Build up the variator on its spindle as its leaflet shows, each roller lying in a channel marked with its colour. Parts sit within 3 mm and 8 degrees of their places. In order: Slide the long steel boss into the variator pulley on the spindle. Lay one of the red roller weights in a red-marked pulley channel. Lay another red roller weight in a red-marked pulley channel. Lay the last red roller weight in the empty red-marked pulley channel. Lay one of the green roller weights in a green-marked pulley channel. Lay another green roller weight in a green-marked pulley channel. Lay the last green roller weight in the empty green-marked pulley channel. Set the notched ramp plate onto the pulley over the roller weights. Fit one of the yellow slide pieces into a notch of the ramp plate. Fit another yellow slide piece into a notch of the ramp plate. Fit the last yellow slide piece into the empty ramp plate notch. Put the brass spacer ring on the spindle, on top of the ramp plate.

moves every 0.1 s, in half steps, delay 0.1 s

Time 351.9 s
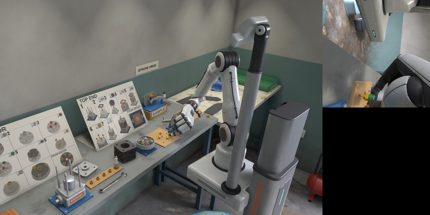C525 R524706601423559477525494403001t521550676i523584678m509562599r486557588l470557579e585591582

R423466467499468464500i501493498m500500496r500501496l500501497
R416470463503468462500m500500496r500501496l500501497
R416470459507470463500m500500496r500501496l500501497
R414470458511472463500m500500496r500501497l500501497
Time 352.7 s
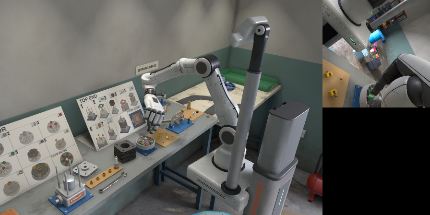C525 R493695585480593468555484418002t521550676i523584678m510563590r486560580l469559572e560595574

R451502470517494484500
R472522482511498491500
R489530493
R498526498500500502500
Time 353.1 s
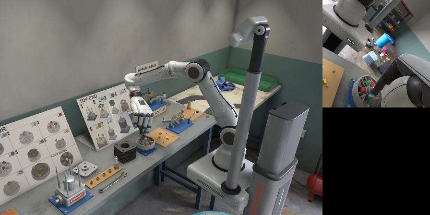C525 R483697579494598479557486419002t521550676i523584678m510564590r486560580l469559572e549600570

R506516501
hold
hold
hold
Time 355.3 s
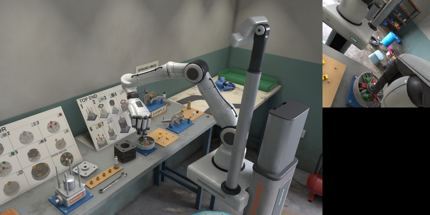C525 R481698579497599489560493421008t521546676i522588678m509561599r486558588l469557579e547601567

R475498490547486490500m500500503r500500503l501500503
R481496492539490492500m499500503l501500502
R490496495528494495500m500501503r500499502
Rm500501502
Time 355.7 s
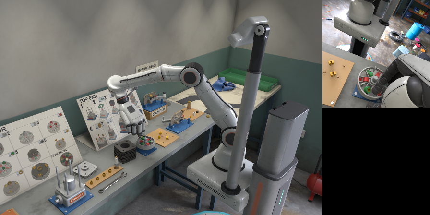C525 R476698579507597523568512428009t521545676i522588678m509561603r486558592l470555584e541603559

R502498500m500501502r500499501
R504498500500500502500
hold
hold
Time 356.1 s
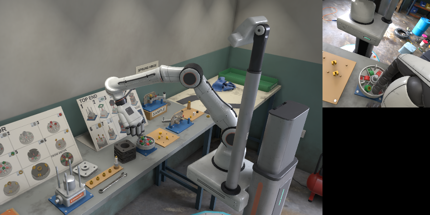C525 R475698579507596529569516429009t521545676i522588678m509562605r486557594l470555584e541603557

R506506501
R510514503
R510514503
R508508501m499500500
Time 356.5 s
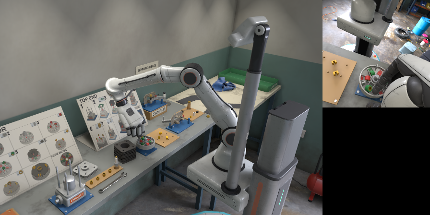C525 R476700580507596529569516429009t521545676i522588678m509562606r486557594l470555584e541602557

R506504501
R506502503
Ri501500500
R504500502
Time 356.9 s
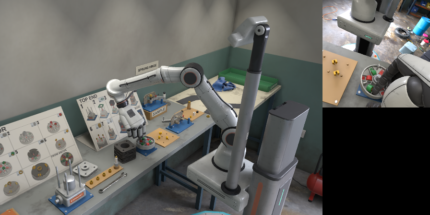C525 R477701580507596529569516429009t521545676i522588678m508562605r486557594l470555584e541602558

R504502502
hold
R506498501i499501500
R506494501
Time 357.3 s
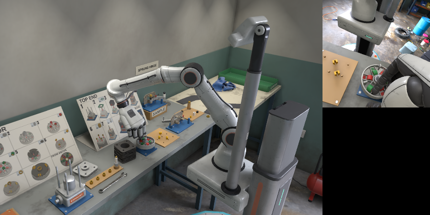C525 R477702580507596529569516429009t521545676i523587678m508562606r486557594l470555584e541602558

R498488498m499500500
R491482493
R491482493i500501500
R493488495i501501500m499500500
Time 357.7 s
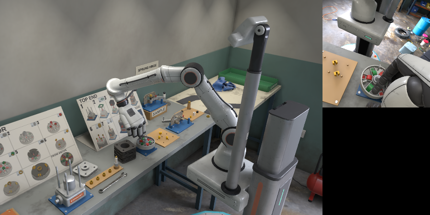C525 R476700580507596529569516429009t521545676i522588678m508562606r486557594l470555584e541602557

R500494498
Rm499500500
Ri501501500m499500500
R502498500m499500500
R502494502t500496500i501505500m499500499
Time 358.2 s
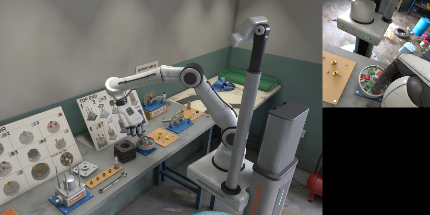C525 R475698579507596529569516429009t521545676i525587678m506562606r486557594l470555584e541602557

R505476508500506502500t500490500i500510501m499500499
R510456519500516504500t500486500i500515501
R518452541503534508500t501484500i501517500m499499500
R524460562505548510500t501483500i501517500
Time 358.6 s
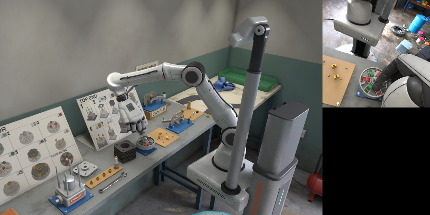C525 R477691584507595529558520421031t521530677i526603678m505562605r486557594l470555584e545600559

R526466570503554510500t500483500i501516500m499500500
R526466570503558512500i500510500m500501500
R526464570505558512500i497505500m501500500
R526464568505556512500
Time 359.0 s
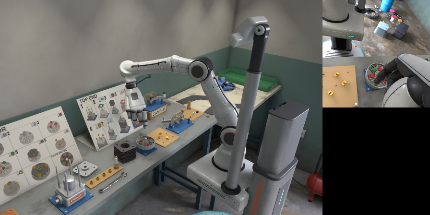C525 R482685597512595528523524406055t521514677i526619678m505562605r486557594l470555584e552596564

R524464570505556512500i497500500m501500500
R527464574503556512500m501500500
R527466572503556512500m501500500
R527466574503558512500i499500500m502500500
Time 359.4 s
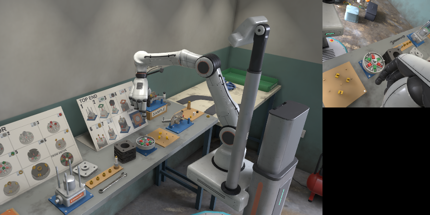C525 R487677613516596524479527406056t521513677i523619678m506562605r486557594l470555584e561593569

R529470572501556510500
R529476576499556510500i499500500
R527482576499556508500m501500500
R527484576497556508500
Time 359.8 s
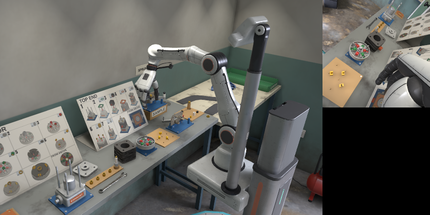C525 R493672629518597515439523424056t521513677i522619678m508562605r486557594l470555584e568591572

R529486576497556508500
R531486578497556508500
R529486580495556510500
R529486582495556510500
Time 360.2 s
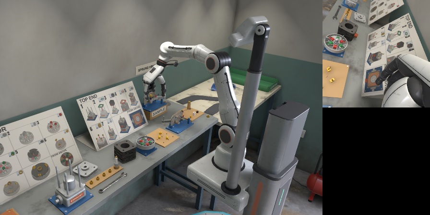C525 R499669645517599503411517457056t521513677i522619678m509562606r486557594l470555584e573591577

R531488582493556511500
R533488581493556513500
R534488583493556513500
R534488583491556513500
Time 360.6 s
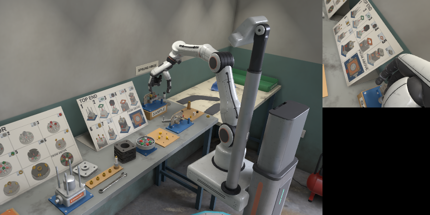C525 R505667662507599491400507497056t521513677i522619678m509562606r486557594l470555584e578592581

R536490585491554513500
R536494585491554515500
R536504585487554515500
R536514585485552515500
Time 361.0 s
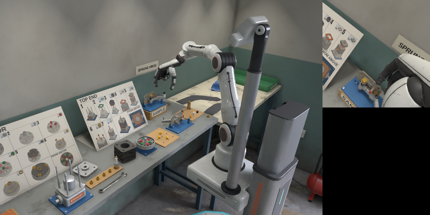C525 R512665683489597480410498543056t521513677i522619678m509562606r486557594l470555584e584594588

R536522589483554516500
R536524587484554518500
R538528587484552518500
R538528587486552517500
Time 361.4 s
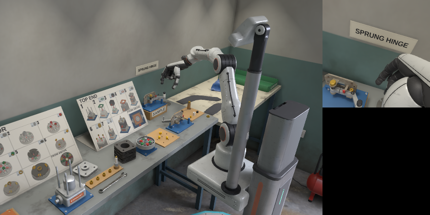C525 R519670702468591475434497575056t521513677i522619678m509562606r486557594l470555584e587599596

R538532589484552520500
R534538587486550521500
R522566568489538517500
R508592547493526511500
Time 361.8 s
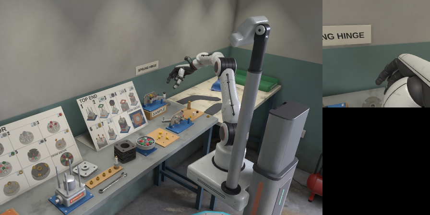C525 R526677720449583479462500592056t521513677i522619678m509562606r486557594l470555584e589604602

R494592521498514504500
R488576505
R490542495
hold
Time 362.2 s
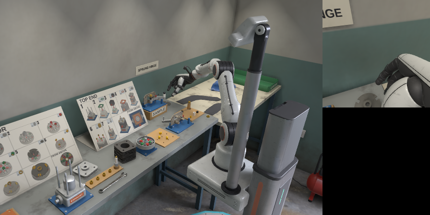C525 R525695725444581481470501595056t521513677i522619678m509562606r486557594l470555584e589611609

hold
hold
R500500498
R500498498500500500500
R492514499500504500500
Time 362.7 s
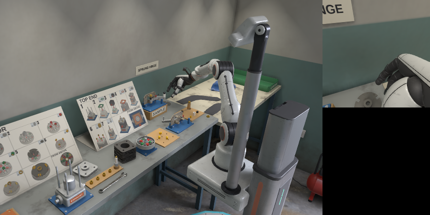C525 R525695724444581482470501595056t521513677i522619678m509562606r486557594l470555584e589610609

R476544504500508500500
R466564505500512500500
R470560507500512500500
R476548504500510500500
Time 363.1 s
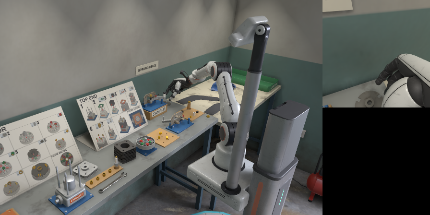C525 R520704726443581484475501597056t521513677i522619678m509562606r486557594l470555584e586613610

R484542501500508500500
R490536499
R496526498
R500514500
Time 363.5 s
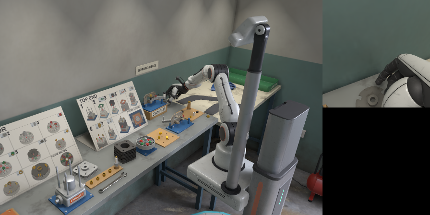C525 R516714727443581487480502598056t521513677i522619678m509562606r486557594l470555584e583617613

R502506498
hold
Rt500501500
hold
Rt500506500i499495500
Rt499512500i499490500
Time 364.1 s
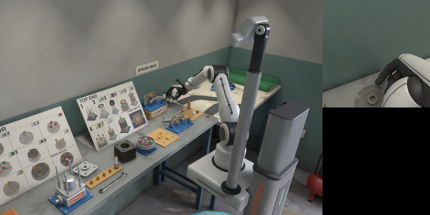C525 R516715727442581487480501598056t522513677i522619678m509562606r486557594l470555584e583617613

Rt499512500i499489500
Rt499510500i499489500
Rt500511499i501489499m500500498r500500498l500501499
Rt501523496i502476496m500499495r500500496l501501497
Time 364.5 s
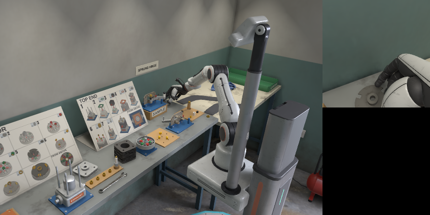C525 R516715727442581488481501598043t522523677i521611679m509562605r486557594l470555584e583617613

Rt502535492i504465492r500500496l501501496
Rm500500495r500500496l501501496
Rm500500495r500500496l501501497
Rm500500496r500501496l501501497
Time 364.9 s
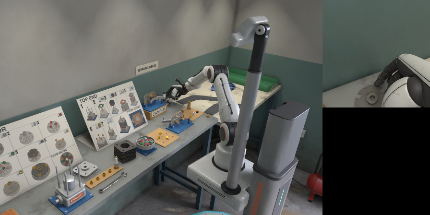C525 R516715727442581488481501598042t523524677i523611679m509561599r486557588l470557579e583617613

Rm500500496r500501496l500501497
Rm500500496r500501496l500500497
Rm500500496r499501496l500501497
R499492494m500501496r499501497l500501497
